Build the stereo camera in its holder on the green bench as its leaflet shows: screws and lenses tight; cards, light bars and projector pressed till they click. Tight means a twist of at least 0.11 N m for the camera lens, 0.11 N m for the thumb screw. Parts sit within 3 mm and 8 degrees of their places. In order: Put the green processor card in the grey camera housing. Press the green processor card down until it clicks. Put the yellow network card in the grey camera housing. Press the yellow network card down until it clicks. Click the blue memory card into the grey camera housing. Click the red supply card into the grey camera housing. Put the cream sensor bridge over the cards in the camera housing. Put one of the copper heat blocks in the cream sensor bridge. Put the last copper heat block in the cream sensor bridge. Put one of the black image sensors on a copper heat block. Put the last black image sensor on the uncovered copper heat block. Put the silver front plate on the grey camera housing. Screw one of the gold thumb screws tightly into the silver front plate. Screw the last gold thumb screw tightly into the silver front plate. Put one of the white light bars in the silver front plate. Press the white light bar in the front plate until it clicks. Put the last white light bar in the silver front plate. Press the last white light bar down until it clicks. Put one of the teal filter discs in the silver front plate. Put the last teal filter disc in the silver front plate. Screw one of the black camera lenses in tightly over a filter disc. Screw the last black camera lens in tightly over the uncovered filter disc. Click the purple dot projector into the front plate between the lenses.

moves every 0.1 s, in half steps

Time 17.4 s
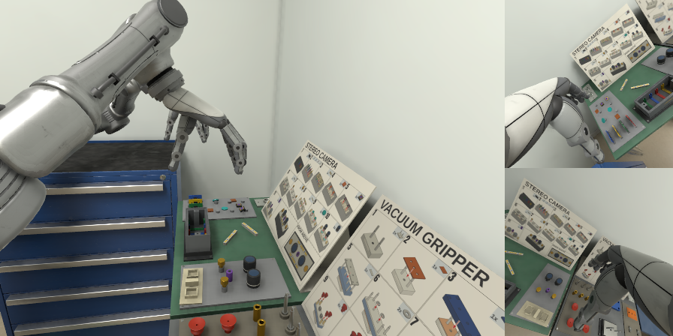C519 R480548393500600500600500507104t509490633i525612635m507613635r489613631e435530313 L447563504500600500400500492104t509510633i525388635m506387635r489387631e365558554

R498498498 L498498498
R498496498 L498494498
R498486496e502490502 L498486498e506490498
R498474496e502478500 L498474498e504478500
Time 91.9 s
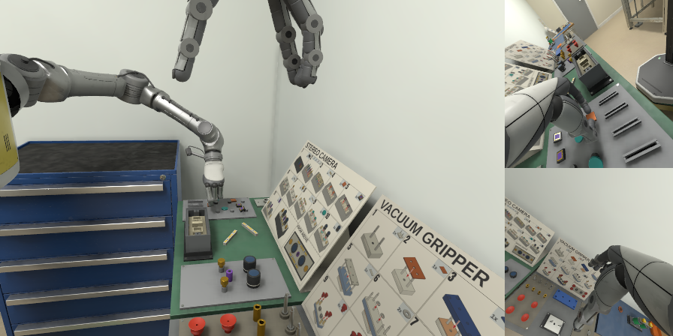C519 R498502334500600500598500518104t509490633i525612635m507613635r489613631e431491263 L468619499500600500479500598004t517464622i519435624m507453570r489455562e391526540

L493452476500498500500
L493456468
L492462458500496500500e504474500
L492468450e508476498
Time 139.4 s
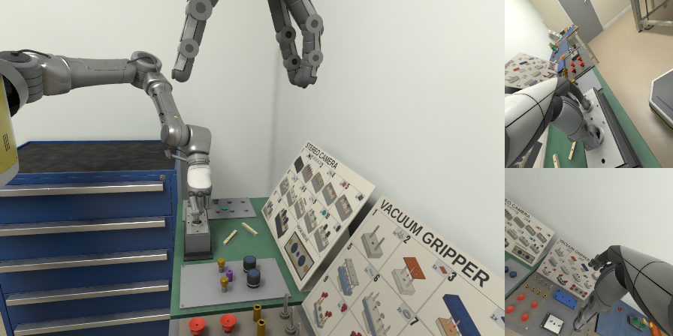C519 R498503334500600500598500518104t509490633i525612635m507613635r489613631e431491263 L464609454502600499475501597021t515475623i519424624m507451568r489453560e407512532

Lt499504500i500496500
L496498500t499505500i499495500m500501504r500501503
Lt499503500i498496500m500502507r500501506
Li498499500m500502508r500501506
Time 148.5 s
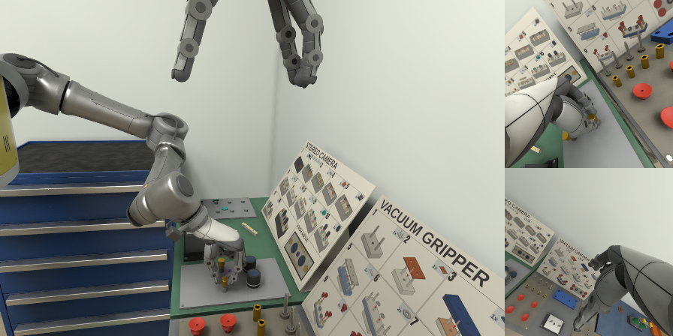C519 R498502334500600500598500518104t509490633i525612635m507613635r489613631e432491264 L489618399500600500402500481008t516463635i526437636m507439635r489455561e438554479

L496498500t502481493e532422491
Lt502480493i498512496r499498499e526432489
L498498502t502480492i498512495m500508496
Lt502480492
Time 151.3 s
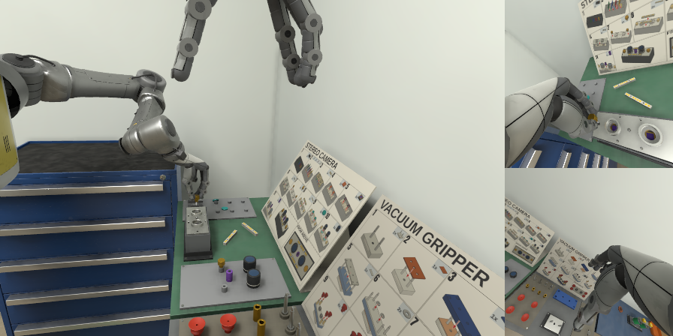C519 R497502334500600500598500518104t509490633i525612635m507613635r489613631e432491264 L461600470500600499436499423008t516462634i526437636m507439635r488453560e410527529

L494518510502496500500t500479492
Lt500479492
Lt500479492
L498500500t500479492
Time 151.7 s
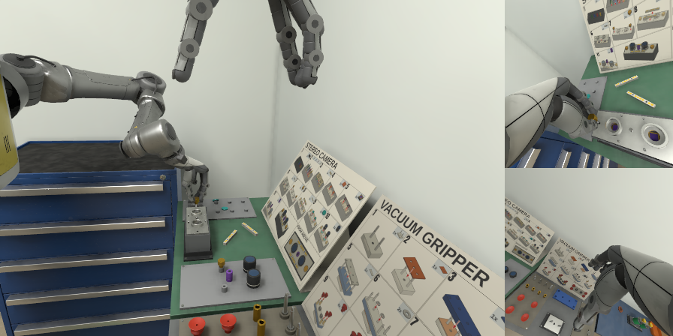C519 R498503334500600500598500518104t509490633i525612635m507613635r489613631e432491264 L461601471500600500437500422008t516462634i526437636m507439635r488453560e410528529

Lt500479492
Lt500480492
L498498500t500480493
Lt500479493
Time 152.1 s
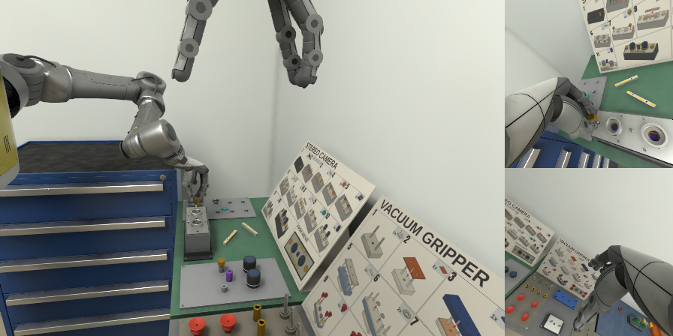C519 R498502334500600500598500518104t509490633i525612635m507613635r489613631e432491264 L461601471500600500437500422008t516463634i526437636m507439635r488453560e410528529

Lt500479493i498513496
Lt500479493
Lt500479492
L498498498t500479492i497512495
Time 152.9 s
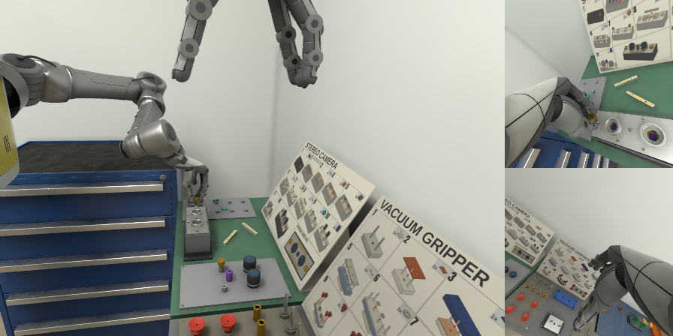C519 R498502334500600500598500518104t509490633i525612635m507613635r489613631e432491264 L461601470500600500437500422008t516463634i527438636m507439635r488453560e410528529

L498500500t500480493
L500500500t500479493
L500504500498500500500t500479493
L498508500t500479493
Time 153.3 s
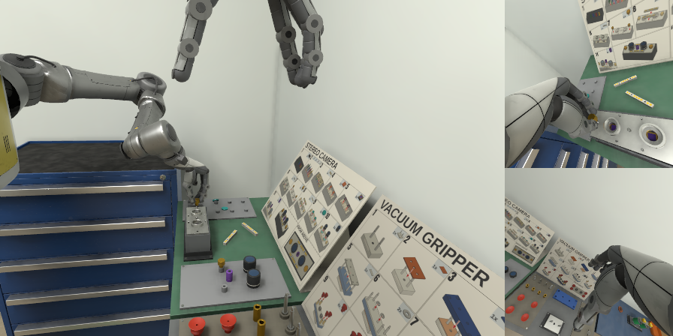C519 R498502334500600500598500518104t509490633i525612635m507613635r489613631e432491264 L461602470500600500437500422008t516463635i527438636m507439635r488453560e410529529

L498512500t500479493
L496516500t500479493
L496516500t500479493
Lt500479492m499507497
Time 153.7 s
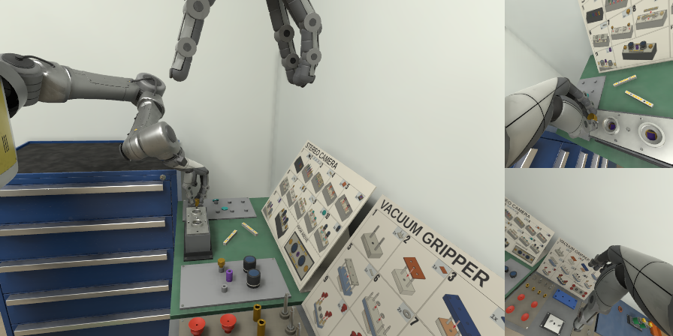C519 R497502334500600500598500518104t509490633i525612635m507613635r489613631e432491264 L461603470501600500437500422008t516463635i527438636m507439635r488453560e410530529

Lt500479492
Lt500479493
Lt500479493
L496506502t500480493
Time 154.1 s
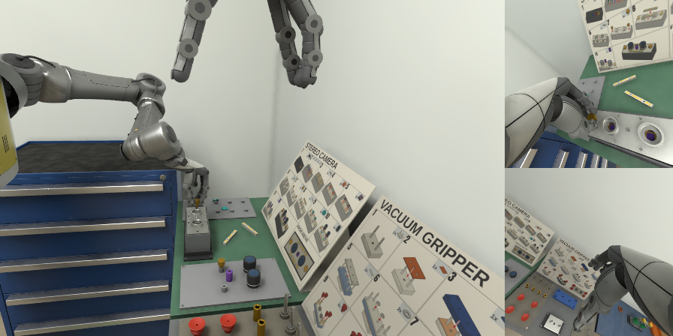C519 R497503334500600500598500518104t509490633i525612635m507613635r489613631e432491264 L461603470500600500437500422007t516462634i527438636m506440634r488453560e410530529

L496496502t500479493e502492500
L496494502t500479493e504490498
Lt500479493
L496496500t499480493
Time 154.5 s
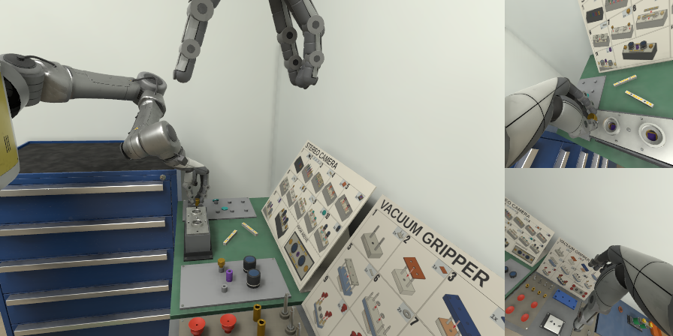C519 R498503334500600500598500518104t509490633i525612635m507613635r489613631e432491264 L461602470500600500437500422007t516462634i527438636m506439635r488453560e410528529

Lt499480493
Lt499480493
Lt499480493
Lt499480492i497513495
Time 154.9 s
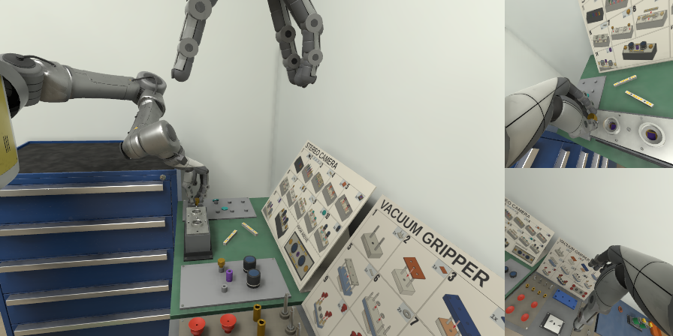C519 R497502334500600500598500518104t509490633i525612635m507613635r489613631e432491264 L461602470500600500437500422008t516462634i527438636m506439635r488453560e410528529

Lt499480492
Lt499480493
L498498502t499480493
L498500504502502498500t499480493
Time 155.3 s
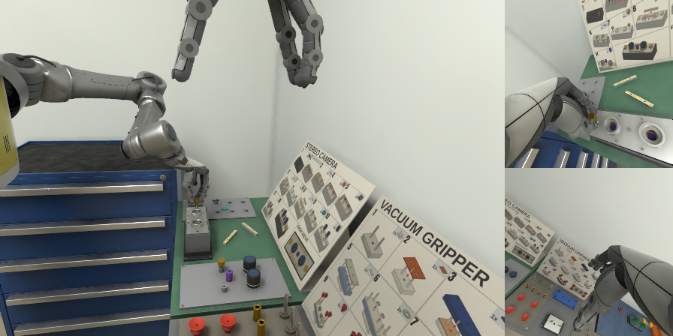C519 R497502334500600500598500518104t509490633i525612635m507613635r489613631e432491264 L461602470500600500437500422007t516462634i527438636m506439635r488453560e410528529

L500504502t499480493m500507497
L498508502t499480493
L498512500t499480493
L496518500t499480493
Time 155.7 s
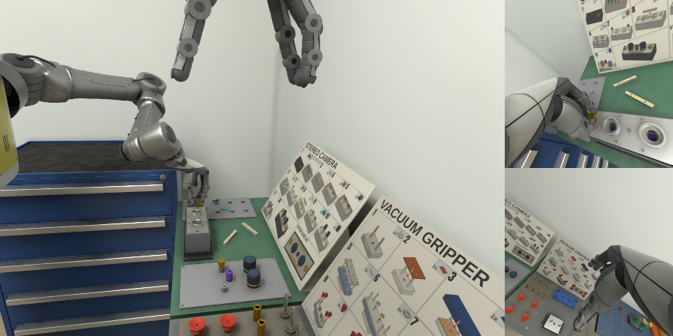C519 R497502334500600500598500518104t509490633i525612635m507613635r489613631e432491264 L461603470501600501436501423007t516462634i527438636m506439635r488453560e410529529

L496518502t499480493
Lt499480493m500506498
Lt502479492i496511496m500508496
Lt502479492
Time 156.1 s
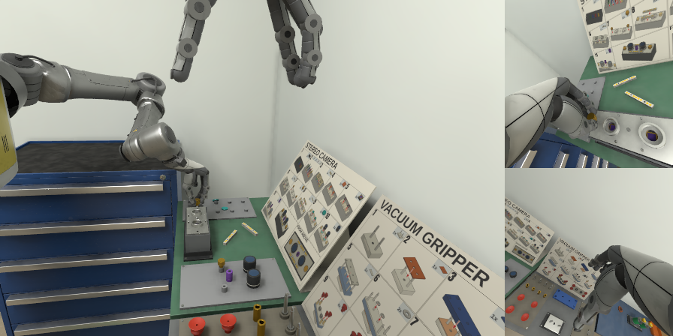C519 R497502334500600500598500518104t509490633i525612635m507613635r489613631e432491264 L461603470501600501436501423007t516462634i527438636m507440634r488453560e410529529

Lt502479492
L496506502t502479493
L496496502t502479493
L496494502t502479493
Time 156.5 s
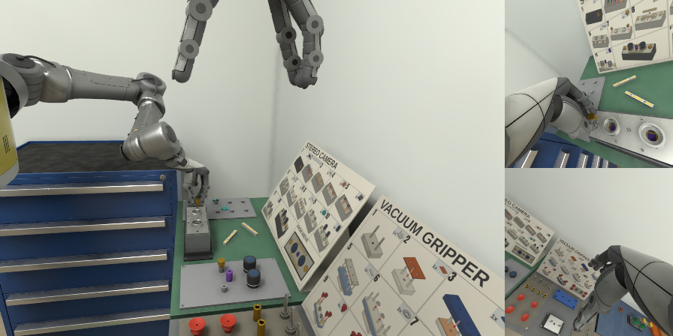C519 R498503334500600500598500518104t509490633i525612635m507613635r489613631e432491264 L461602470501600500436501423008t516462634i526437636m507439635r488453560e410529529

L496494502t502479493m499509496
Lt502480493i497513496
Lt502480493
Lt502480493i497513495
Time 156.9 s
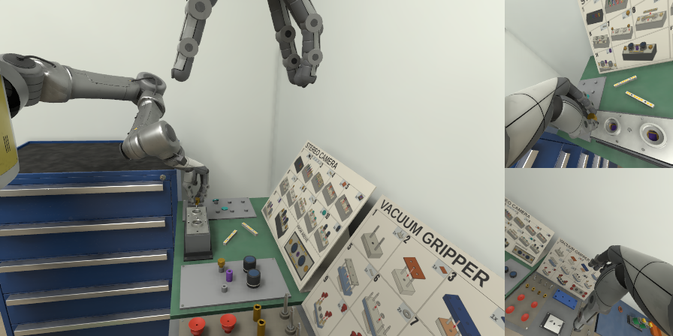C519 R497502334500600500598500518104t509490633i525612635m507613635r489613631e432491264 L461602471501600500436501423007t516462634i526437636m506440635r488453560e410529529

Lt502480493
Lt502480493
Lt502480493
Lt502480493
L500500500t502480493
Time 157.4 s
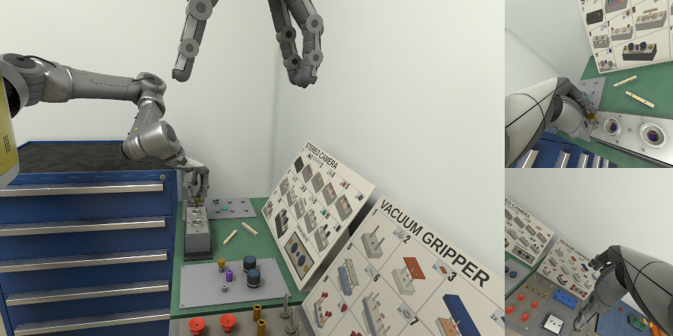C519 R498502334500600500598500518104t509490633i525612635m507613635r489613631e432491264 L461602471501600500436501423007t516462634i526437636m506440635r488453560e410529529

L502500500500498502500t502480493
L500504500t502480493
L500508500t502480493
L498512500t502480493
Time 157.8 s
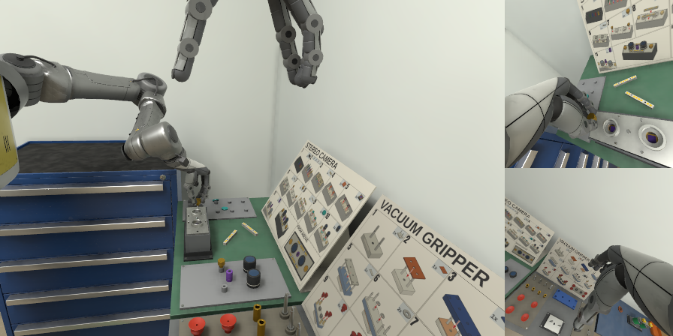C519 R498502334500600500598500518104t509490633i525612635m507613635r489613631e432491264 L462603470500600501437500422007t516462634i526437636m506440634r488453560e411529529

L496518500t501480493
L496520502t501480493
Lt502479493
Lt502479493
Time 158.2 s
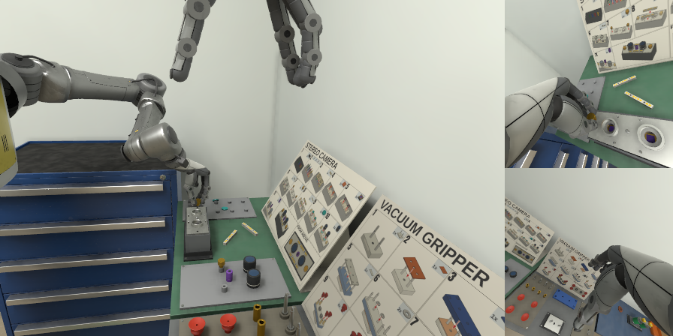C519 R497502334500600500598500518104t509490633i525612635m507613635r489613631e432491264 L462603470500600501437501422007t516462634i526438636m506441633r488453560e411530528

Lt502479493
L494516504t502479493m500507498
L494506504t502479492
L494496502t502479492e500488504
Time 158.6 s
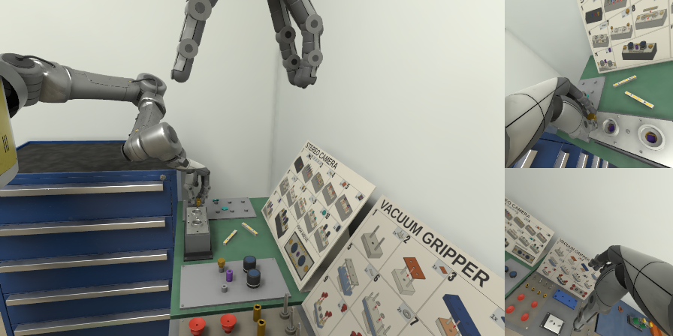C519 R497503334500600500598500518104t509490633i525612635m507613635r489613631e432491264 L462603470500600501437500422007t516462634i526437636m506440634r488453560e411530528

L494494502t502479492
Lt502479493m500508496
Lt502480493
Lt502480493
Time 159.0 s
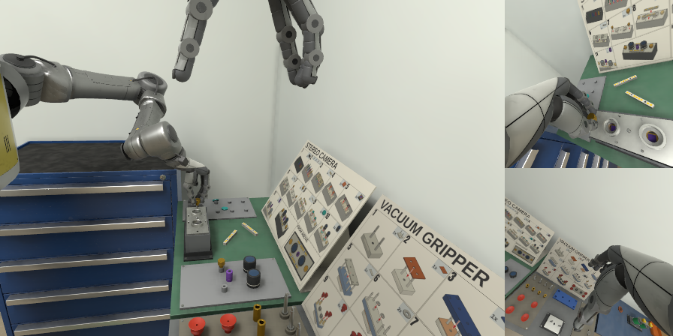C519 R498502334500600500598500518104t509490633i525612635m507613635r489613631e432491264 L462602470500600500437500422007t516462634i526437636m506440634r488453560e411528529

L498496500t502480493
Lt502480493
Lt502480493
Lt502480493m500509496
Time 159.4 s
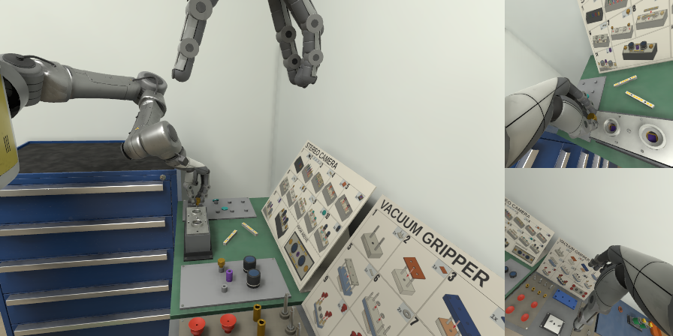C519 R498502334500600500598500518104t509490633i525612635m507613635r489613631e432491264 L462602470500600501437500422007t516462634i526437636m506440634r488453560e411528529

Lt502480493
L498500502498500498500t502480493
L498500504t502480493
L498502504t502480493
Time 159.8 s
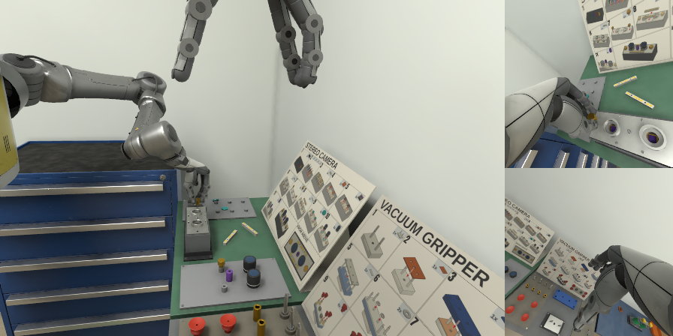C519 R497502334500600500598500518104t509490633i525612635m507613635r489613631e432491264 L462602471500600500437500422007t516462634i526437636m506440635r488453560e410528529

L498508502t502480493
L498512502t502480493
L498516502t502480493
L496518502t502480493
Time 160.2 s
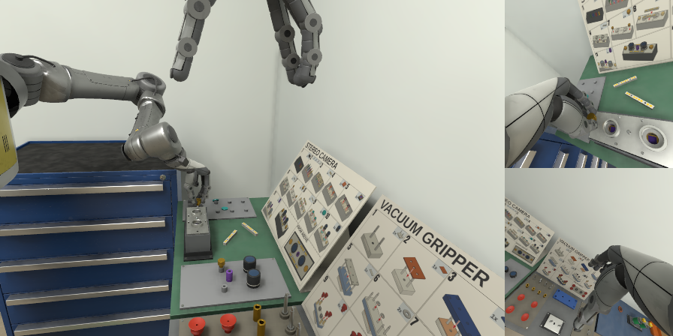C519 R497502334500600500598500518104t509490633i525612635m507613635r489613631e432491264 L462603471501600500437500422007t516462634i526437636m506441634r488453560e410529529

Lt502480493
Lt502479493m500507497
Lt502479492
Lt502479492
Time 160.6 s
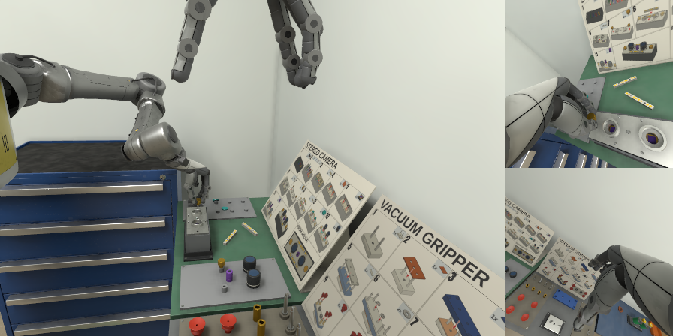C519 R497503334500600500598500518104t509490633i525612635m507613635r489613631e432491264 L462603471501600500437500422007t516462634i526438636m506441634r488453560e410529529

L496506502t502479492
L498496502t502479493
L498494502t502479493
L498494502t502479493
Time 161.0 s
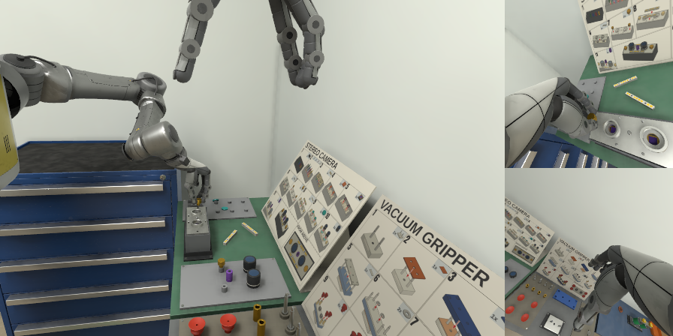C519 R498503334500600500598500518104t509490633i525612635m507613635r489613631e432492264 L462602471500600500437500422007t516462634i526437636m506440634r488453560e410529529

Lt502479493
Lt502479493
Lt502479493
Lt502479492
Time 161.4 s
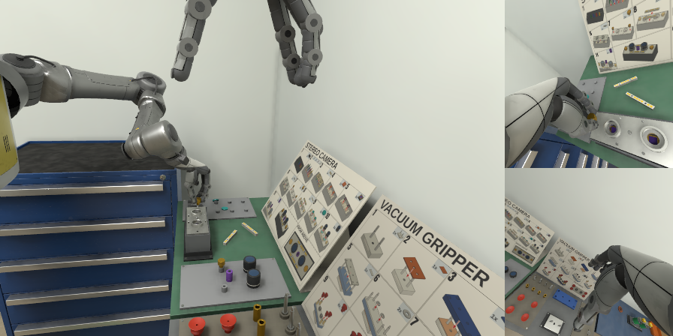C519 R497502334500600500598500518104t509490633i525612635m507613635r489613631e432491264 L462602471500600500437500422007t516462635i526437636m506440634r488453560e410529529

Lt502479492
Lt502479492m500508496
Lt502480493
L498500500t502480493
L500502502502502500500t502480493
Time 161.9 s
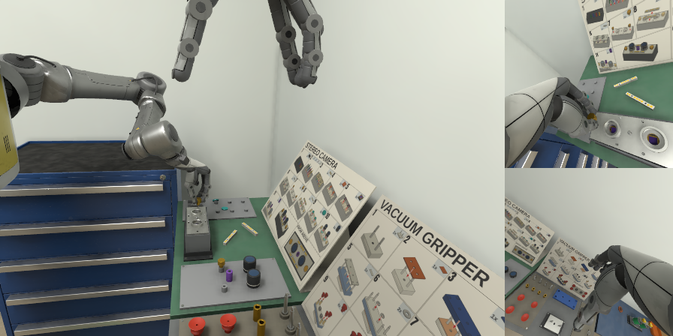C519 R497502334500600500598500518104t509490633i525612635m507613635r489613631e432491264 L462602471500600500437500422007t516462634i526437636m506440634r488453560e410529529

L502504502t502480493
L500508500t502480493
L498514500t502480493
L496518502t502479493
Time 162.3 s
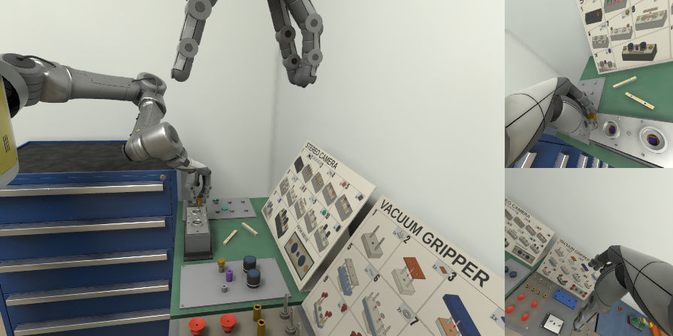C519 R497502334500600500598500518104t509490633i525612635m507613635r489613631e432491264 L463603471501600501436501423007t516462634i526437636m506441634r488453560e410529529

L496520502t502479493
Lt502479492
Lt502479492
Lt502479492
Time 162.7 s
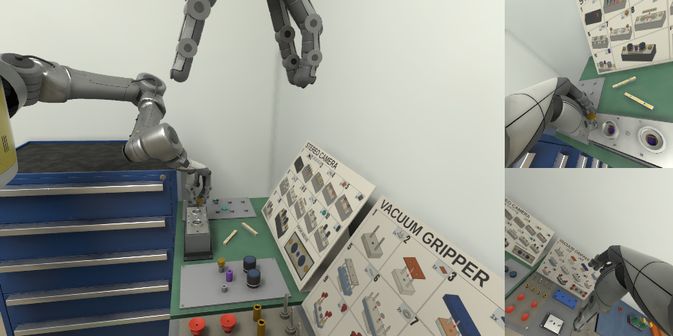C519 R497502334500600500598500518104t509490633i525612635m507613635r489613631e432491264 L463603470501600501436501423007t516462634i526438636m506442633r488453560e410530529

Lt502479492
L494506506t502479492
L494494506t502479492
L496494504t502479493
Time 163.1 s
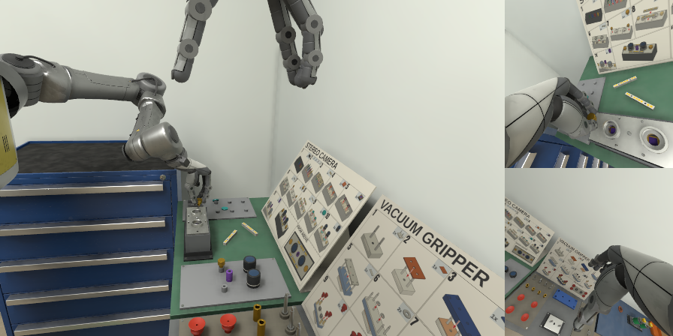C519 R498503334500600500598500518104t509490633i525612635m507613635r489613631e432492264 L463603471500600501436501423007t516462634i526437636m506441634r488453560e410529529

L498496502t502479493
Lt502479493
Lt502479493
Lt502480493
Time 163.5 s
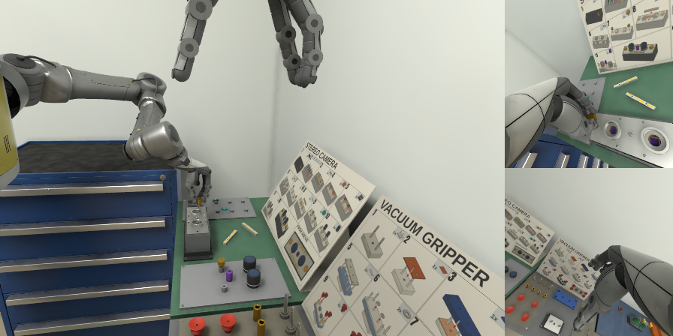C519 R497502334500600500598500518104t509490633i525612635m507613635r489613631e432491264 L463602471500600501436501423007t516462634i526437636m506441634r488453560e410529529

L498498500t502480493m500508496
Lt502480493
Lt502480493
Lt502480493
L498498502t502480493
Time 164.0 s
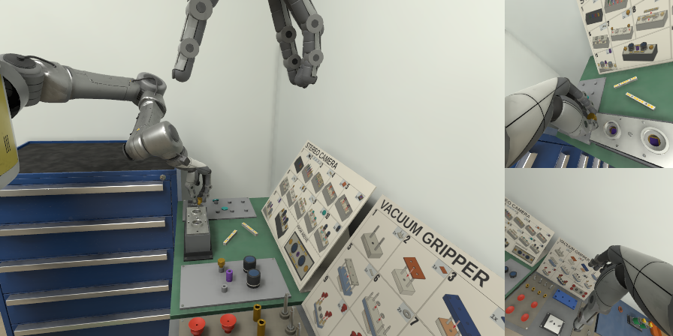C519 R498502334500600500598500518104t509490633i525612635m507613635r489613631e432491264 L463602471500600501436501423007t516462634i526437636m506441634r488453560e410529529

L500500504498498500500t502480493
L500504504t502480493m500509496e502498498
L498508502t502480493e504502496
L498512500t502480493e506506494
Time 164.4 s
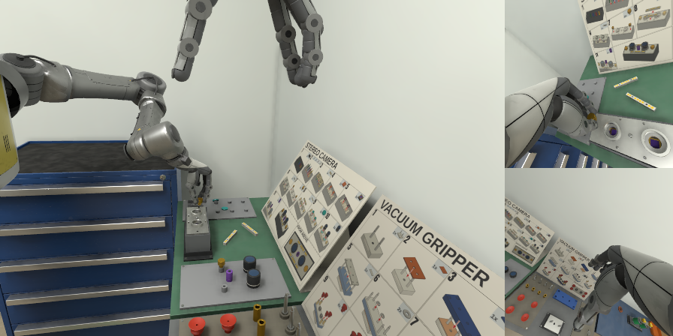C519 R497502334500600500598500518104t509490633i525612635m507613635r489613631e432491264 L463603472500600500437500422007t516462634i526437636m505441634r488453560e410529529

L498518500t502480493
L496520502t502479493
Lt502479493m501507497
L496518504t502479492m501506498
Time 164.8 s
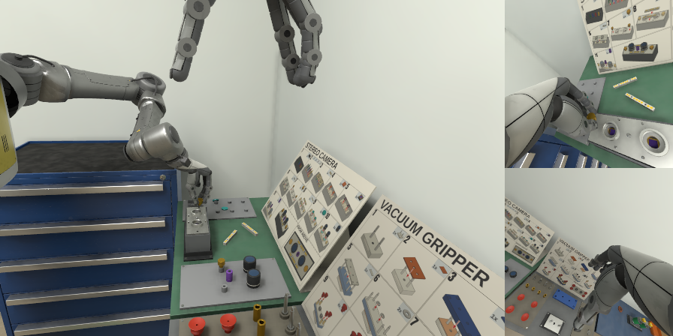C519 R497502333500600500598500518104t509490633i525612635m507613635r489613631e432491264 L463603471501600500437501422006t516463634i526438636m506442633r488453560e410529529

Lt502479492
Lt502479492
L494506502t502479493
L494494502t502479493
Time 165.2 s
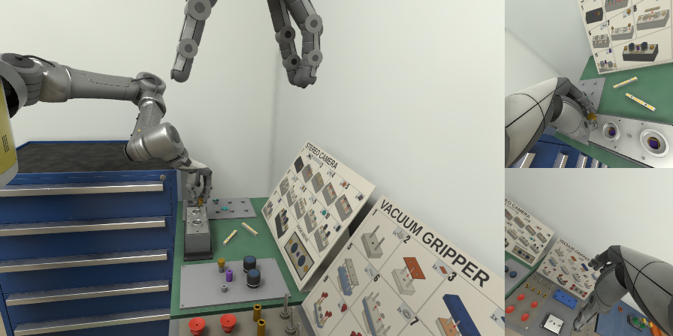C519 R497503334500600500598500518104t509490633i525612635m507613635r489613631e432491264 L463603471500600500437500422007t516463634i526437636m506441633r488453560e410529529

L496494500t502479493
Lt502481493i498511496
L496496500t501485495i498510497m500505497
Lt501485495
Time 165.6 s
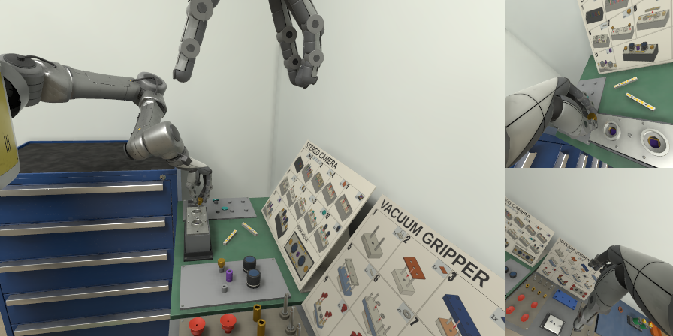C519 R498502334500600500598500518104t509490633i525612635m507613635r489613631e432491264 L463602471500600500437500422007t516462634i527437636m507440634r488453560e410529529

Lt501485495m500506497
Lt502485496
Lt502485496
L498498500
